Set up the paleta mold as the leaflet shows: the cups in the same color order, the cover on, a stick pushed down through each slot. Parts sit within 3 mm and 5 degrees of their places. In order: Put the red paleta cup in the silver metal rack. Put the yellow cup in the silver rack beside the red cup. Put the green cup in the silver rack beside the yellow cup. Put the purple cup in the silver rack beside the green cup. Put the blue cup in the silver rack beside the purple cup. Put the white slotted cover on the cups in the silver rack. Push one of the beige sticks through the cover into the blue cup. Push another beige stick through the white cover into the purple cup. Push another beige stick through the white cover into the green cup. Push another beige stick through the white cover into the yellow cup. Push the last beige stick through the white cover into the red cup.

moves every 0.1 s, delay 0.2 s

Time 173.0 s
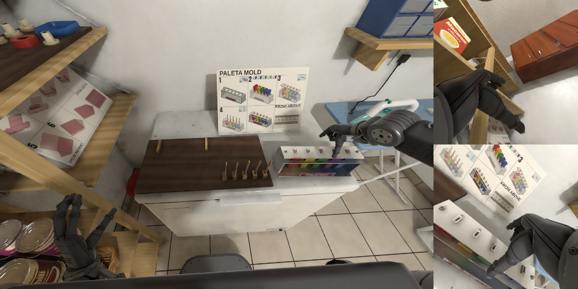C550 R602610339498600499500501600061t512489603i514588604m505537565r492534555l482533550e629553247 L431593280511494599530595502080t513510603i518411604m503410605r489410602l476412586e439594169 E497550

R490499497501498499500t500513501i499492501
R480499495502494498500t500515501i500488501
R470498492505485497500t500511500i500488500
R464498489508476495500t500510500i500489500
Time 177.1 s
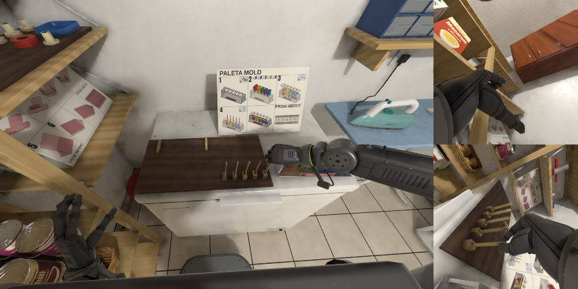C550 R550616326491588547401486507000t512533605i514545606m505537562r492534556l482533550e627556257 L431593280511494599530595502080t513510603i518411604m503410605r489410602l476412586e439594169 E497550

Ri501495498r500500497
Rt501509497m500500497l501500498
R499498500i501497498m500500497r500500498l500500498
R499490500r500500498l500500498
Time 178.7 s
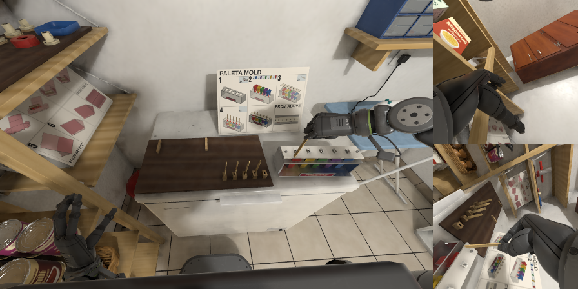C550 R579587331491588547401486508000t513532605i515542605m505537555r492534548l482535544e630552241 L431593280511494599530595502080t513510603i518411604m503410605r489410602l476412586e439594169 E497550

R566497512500501499500
R566497512
R565498512
R563500511
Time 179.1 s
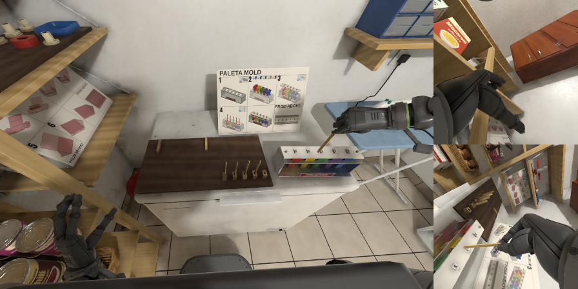C550 R599586334491588548401485508000t513532605i515542605m505537555r492535548l482535543e630552241 L431593280511494599530595502080t513510603i518411604m503410605r489410602l476412586e439594169 E497550

R560502511500502499500
R548506509
R534509506
R518509503
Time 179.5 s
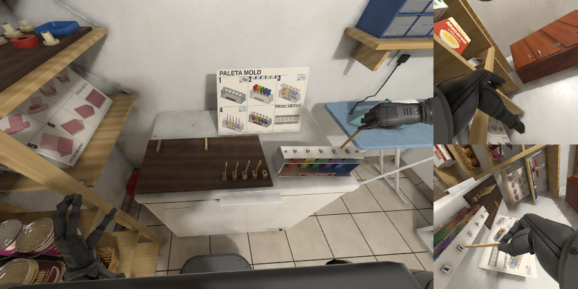C550 R622586338491587548402485509000t513532605i515542605m505537555r492535548l482535543e629551248 L431593280511494599530595502080t513510603i518411604m503410605r489410602l476412586e439594169 E497550

hold
hold
hold
hold
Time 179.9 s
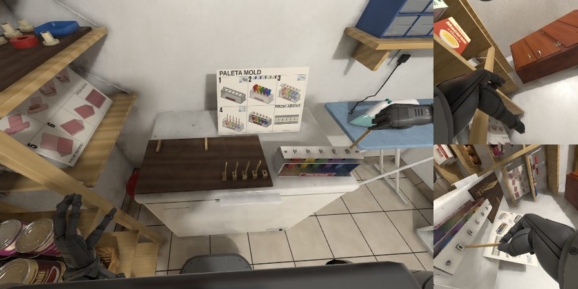C550 R627588339492588548401486509000t513533605i515542605m505537555r492535548l482535543e629551250 L431593280511494599530595502080t513510603i518411604m503410605r489410602l476412586e439594169 E497550

R498503499499504499500
R497506499499507498500
R497508499499507498500
R498508499
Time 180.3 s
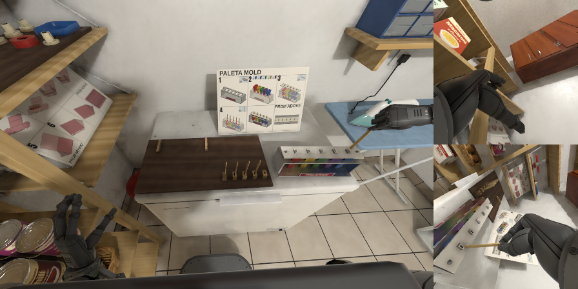C550 R627590339496588547402487514000t513533605i515542605m505537555r492535548l482535543e629551249 L431593280511494599530595502080t513510603i518411604m503410605r489410602l476412586e439594169 E497550

R499508499
R499508499
Rt503510497
hold
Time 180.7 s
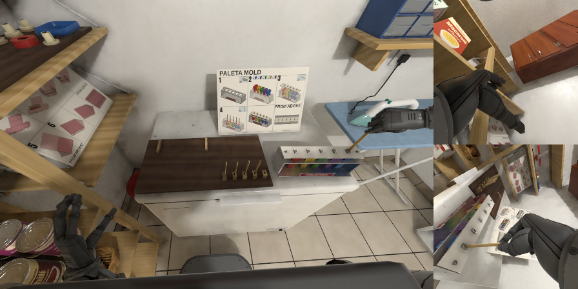C550 R627592339497588547402488517000t513533605i515543605m505537555r492535548l482535543e629552247 L431593280511494599530595502080t513510603i518411604m503410605r489410602l476412586e439594169 E497550

hold
hold
hold
R499508500
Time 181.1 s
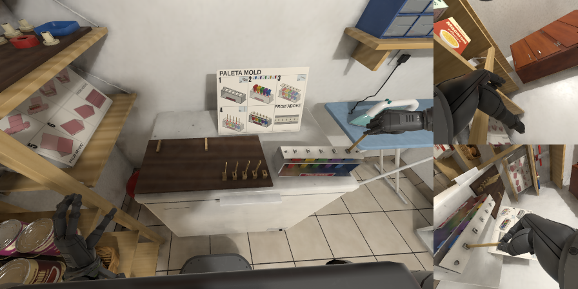C550 R627593339497588547402488516000t513533605i515543605m505537555r492535548l482535543e629552247 L431593280511494599530595502080t513510603i518411604m503410605r489410602l476412586e439594169 E497550

R499518500501499500500
R499530500501498500500
R499536500501497500500
R499538500500497500500
R499536500500497500500
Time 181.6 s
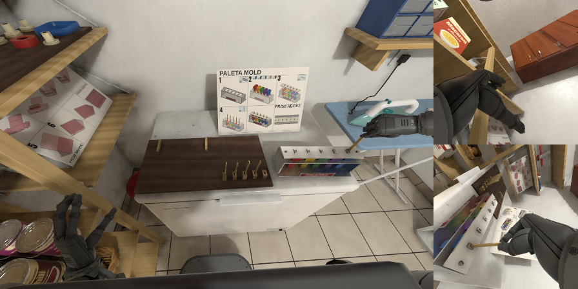C550 R627602339496588548402488514000t513533605i515543606m505537555r492535548l482535543e629552249 L431593280511494599530595502080t513510603i518411604m503410605r489410602l476412586e439594169 E497550

R499528500
R499519500500498500500
R499510499
R499505499t502507498i500497499
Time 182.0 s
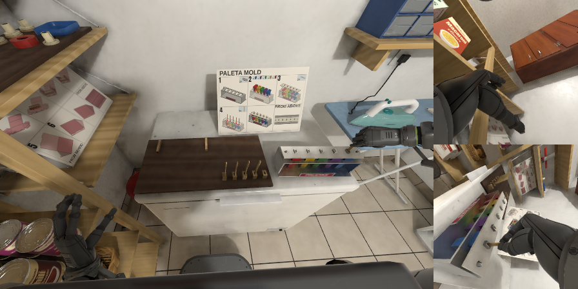C550 R627612339494588548401487512000t513533605i515543606m505537555r492535548l482535543e628554252 L431593280511495599530595502080t513510603i518411604m503410605r489410602l476412586e439594169 E497550

Rt501502500i500499500
R499502500t500499500i500501500
Rt500499500
R499501500t500498499i500502500
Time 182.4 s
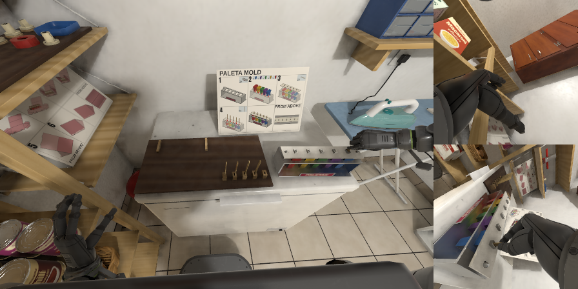C550 R627614339494588547401487511000t513532605i514544606m505537555r492535548l482535543e628554253 L431593280511494599530595502080t513510603i518411604m503410605r489410602l476412586e439594169 E497550

R499501499i500504501
Rt501495499i499510500m500500501r500500501l500500501
Rt500492500i498514500m500500504r500500503l500498502
Rt500495500i498508499m500500505r500499503l501498503
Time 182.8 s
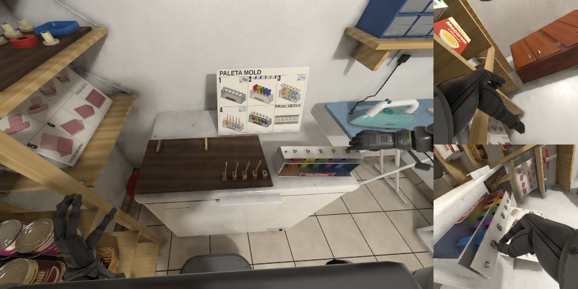C550 R627615339494588547401487511000t513530604i515544606m505537555r492535548l482535544e628555253 L431593280511494599530595502080t513510603i518411604m503410605r489410602l476412586e439594169 E497550

R499499500t500499500m500500504r500497503l501498503
Ri500499500m500499503r500498503l500500504
Rm500500503
Rr500500502
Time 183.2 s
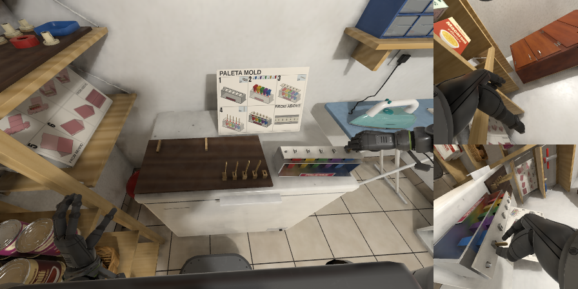C550 R627615339494588547401487511008t513524604i513554605m505537560r492533552l482532547e628555253 L431593280511494599530595502080t513510603i518411604m503410605r489410602l476412586e439594169 E497550

hold
R499494500
R499486500r500501502
R494478499
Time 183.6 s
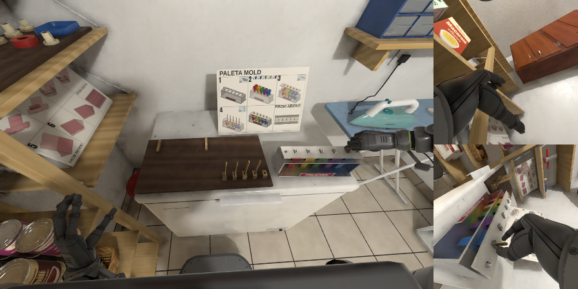C550 R627614339494588547401487511007t513525604i513553605m505537562r492533554l482533549e628555253 L431593280511494599530595502080t513510603i518411604m503410605r489410602l476412586e439594169 E497550

R485475497
R471478494
R455485492
R443492490
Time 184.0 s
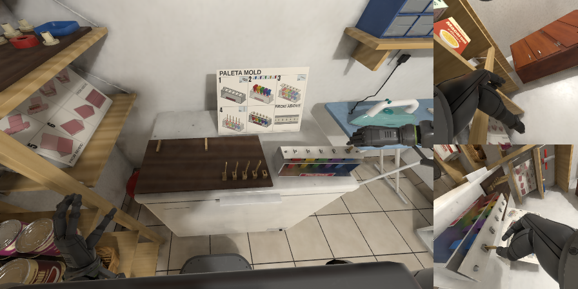C550 R621606338494588547401488511007t513525604i513553605m505537562r492534556l482533549e629553249 L431593280511494599530595502080t513510603i518411604m503410605r489410602l476412586e439594169 E497550

R435498489500499500500
R433500489500498501500
R433501489
R433502489
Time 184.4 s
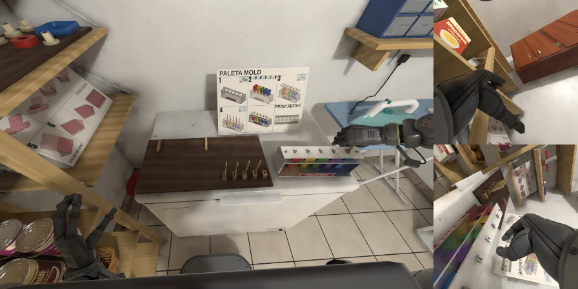C550 R602605335495588547401488511007t513525604i513553605m505537562r492534556l482533549e630552243 L431593280511494599530595502080t513510603i518411604m503410605r489410602l476412586e439594169 E497550

R433502489
R432501489500498501500
R432502489
R432502489500498501500
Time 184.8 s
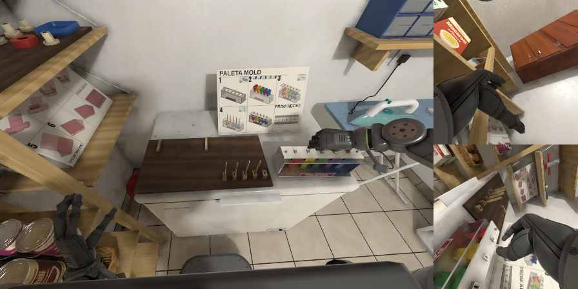C550 R577606331493588547401488509007t513525604i513553605m505537562r492534556l482533549e630552244 L431593280511494599530595502080t513510603i518411604m503410605r489410602l476412586e439594169 E497550

R432502489
R434501489e494502531 Le499500500
R435501489500499501500
R443500490
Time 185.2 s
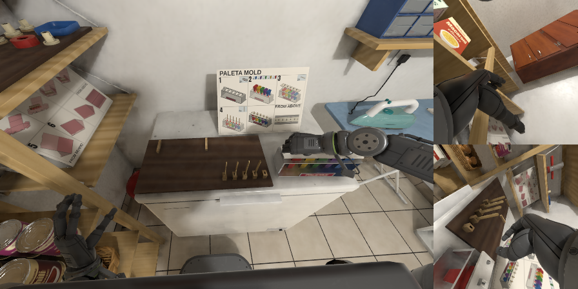C550 R554607328493588547401487508007t513525604i513553605m505537562r492534556l482533549e628554252 L431593280511494599530595502080t513510603i518411604m503410605r489410602l476412586e439594169 E497550

R454501491500499501500
R469500494
R484500496
hold
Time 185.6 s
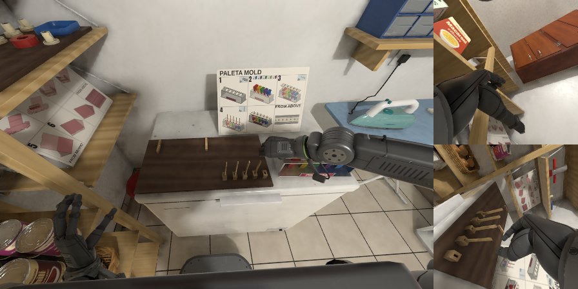C550 R540607325492588547401487507007t513525604i513553605m505537562r492534556l482533549e626554263 L431593280511495599530595502080t513510603i518411604m503410605r489410602l476412586e439594169 E497550

hold
hold
hold
R501508500500501500500
R503516499500503500500
